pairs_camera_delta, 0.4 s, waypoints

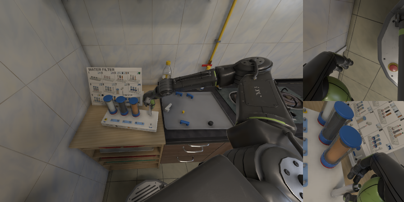R -13 32 649, 2 71 71, -71 -49 51, 26, tips 15 26 124, 24 67 125, 6 67 125, -10 40 66, -22 39 59. L -236 803 543, 54 84 1, 69 -43 -58, 96, tips 15 12 123, 21 -106 124, 4 -106 125, -13 -107 122, -28 -104 102. Base. Head -25 45. Camera 1447, 0 -71 -71

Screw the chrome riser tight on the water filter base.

R: position x=+0 y=-1 z=+1 rotation rx=-0.5 ry=-18.6 rz=-18.1 grip=+1 thumb thumb_x=+0 thumb_y=+0 thumb_z=+0 index index_x=+0 index_y=+0 index_z=+0 middle middle_x=+0 middle_y=+0 middle_z=+0 ring ring_x=+0 ring_y=+0 ring_z=+0 little little_x=+0 little_y=+0 little_z=+0 | L: position x=+0 y=+0 z=+0 | base forward=+0 left=+0 turn_left=+0.0 | head pan=+0.1 tilt=+0.0
